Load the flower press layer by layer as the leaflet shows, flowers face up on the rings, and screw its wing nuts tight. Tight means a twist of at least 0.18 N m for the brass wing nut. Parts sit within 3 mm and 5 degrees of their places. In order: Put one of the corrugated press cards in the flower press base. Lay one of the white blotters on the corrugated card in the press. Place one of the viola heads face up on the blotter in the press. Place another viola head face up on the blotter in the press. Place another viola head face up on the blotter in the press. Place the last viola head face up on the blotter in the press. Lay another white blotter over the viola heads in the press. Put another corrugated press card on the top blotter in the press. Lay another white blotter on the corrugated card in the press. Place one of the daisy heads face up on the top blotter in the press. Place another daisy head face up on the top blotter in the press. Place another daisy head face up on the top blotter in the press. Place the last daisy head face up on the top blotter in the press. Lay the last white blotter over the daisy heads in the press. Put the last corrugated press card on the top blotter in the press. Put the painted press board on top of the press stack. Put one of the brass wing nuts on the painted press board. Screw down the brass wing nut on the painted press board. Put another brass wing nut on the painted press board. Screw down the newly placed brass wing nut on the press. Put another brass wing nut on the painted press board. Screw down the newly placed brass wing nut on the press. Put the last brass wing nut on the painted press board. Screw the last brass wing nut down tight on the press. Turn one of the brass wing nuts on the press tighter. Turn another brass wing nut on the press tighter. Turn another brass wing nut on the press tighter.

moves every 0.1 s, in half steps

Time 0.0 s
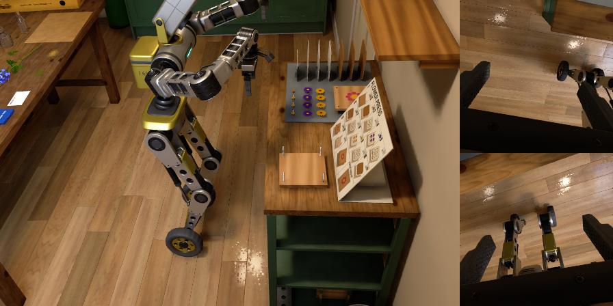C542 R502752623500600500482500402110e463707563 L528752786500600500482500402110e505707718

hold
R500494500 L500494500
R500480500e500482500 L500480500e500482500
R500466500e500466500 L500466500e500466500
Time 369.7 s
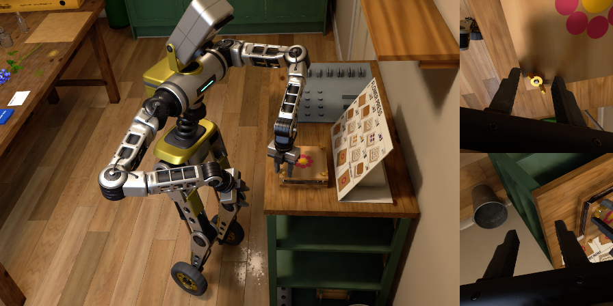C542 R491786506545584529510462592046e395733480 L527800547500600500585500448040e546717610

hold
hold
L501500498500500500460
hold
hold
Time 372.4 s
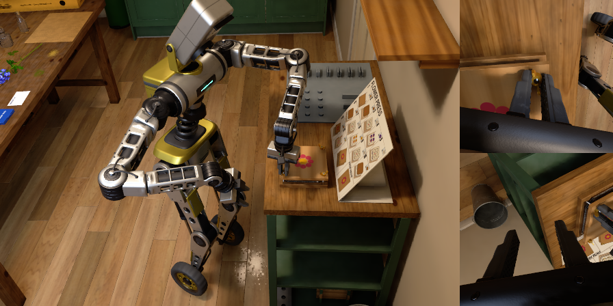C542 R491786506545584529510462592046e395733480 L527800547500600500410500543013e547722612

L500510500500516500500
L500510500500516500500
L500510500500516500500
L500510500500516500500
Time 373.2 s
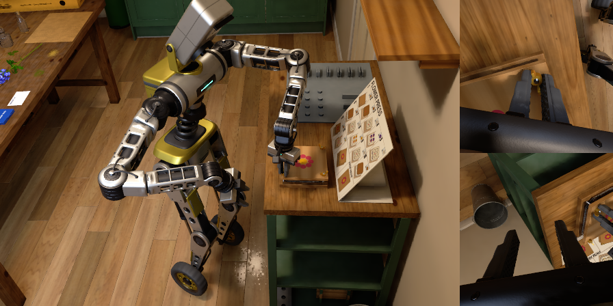C542 R491786506545584529510462592046e395733480 L527800547500600500421500561014e547722612

L501500498500494500500
hold
hold
hold
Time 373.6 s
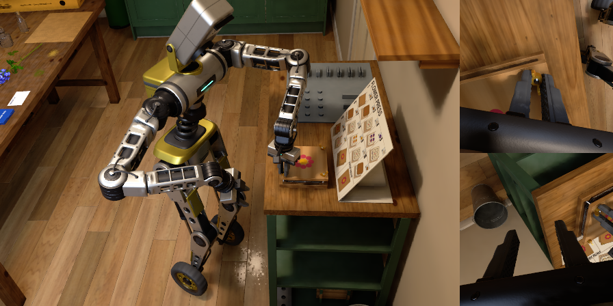C542 R491786506545584529510462592046e395733480 L527800547500600500419500559013e547722612

L501500498500500500527
hold
hold
hold
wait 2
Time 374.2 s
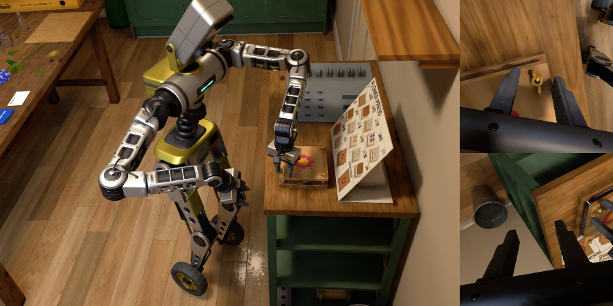C542 R491786506545584529510462592046e395733480 L527800546500600500419500559040e547722612

L502470501500494500500
L506444505500482500500
L518454516500452500500
L529480525500424500500e511482530
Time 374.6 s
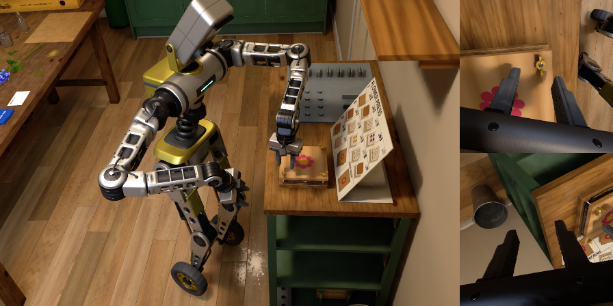C542 R491786506545584529510462592046e395733480 L529792549500600500407500537040e548718615

L535494527500410500500e509482529
L538500527500406500500
L536502528500406500500
L536500528500406500500
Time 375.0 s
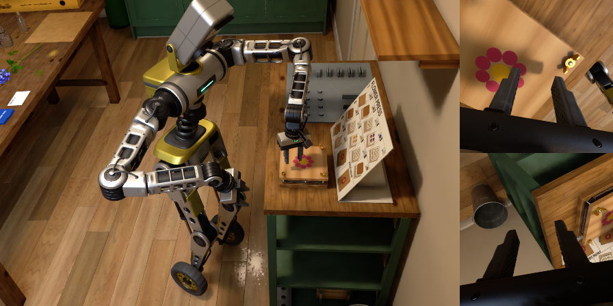C542 R491786506545584529510462592046e395733480 L537792555500600500405500468040e550716622

L538500527500406500500e508494531
L538500527500406500500e507492529
L536500528500406500500e505490528
L536502528502406501500e505494528
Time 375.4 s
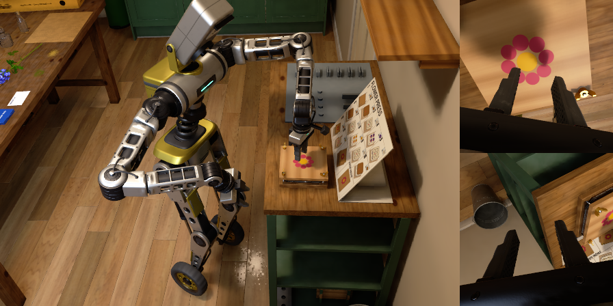C542 R491786506545584529510462592046e395733480 L544792560500600500441500419040e552714628

L536500528502406501500e504492527
L535500527500408500500
L535500527500408500500
L536500528500406500500
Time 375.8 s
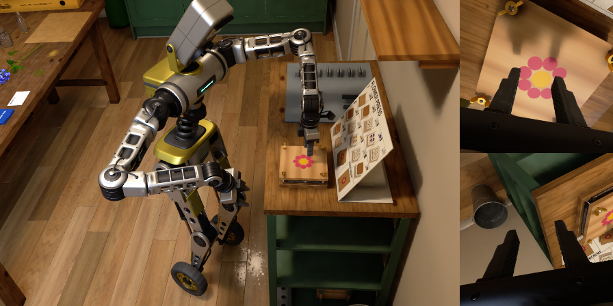C542 R491786506545584529510462592046e395733480 L552792566500600500507500400040e552714634

L536502528500406500500e502494525
L538502527500406500500e500490521
L536500525500406500500
L536500528500406500500
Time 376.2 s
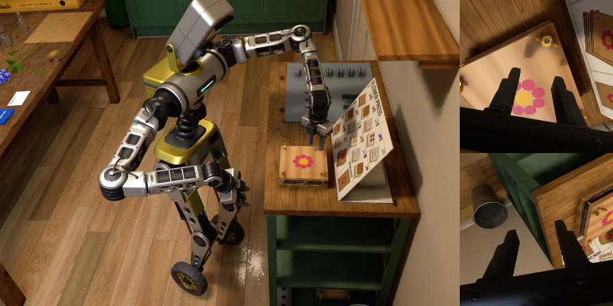C542 R491786506545584529510462592046e395733480 L561792573500600500576500435040e553713640

L536500528500408500500
L535502527500410500500e500494516
L527512520501428498500
L518520513501450498500
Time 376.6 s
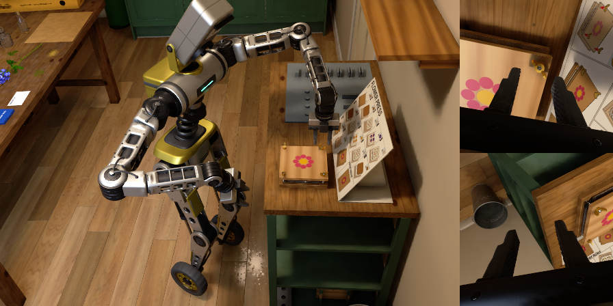C542 R491786506545584529510462592046e395733480 L567793578500600500599500485040e553712643

L509516508500474500500
hold
hold
hold
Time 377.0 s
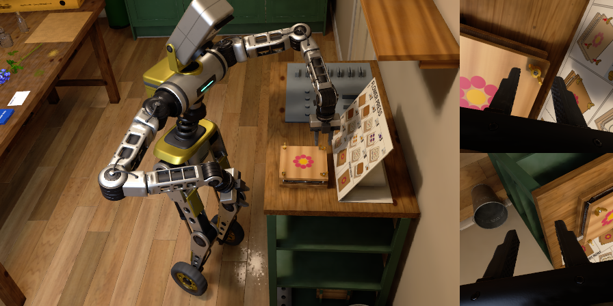C542 R491786506545584529510462592046e395733480 L568795579500600500600500497040e553713644

L498512499
L498522499
L498526499
L500522500
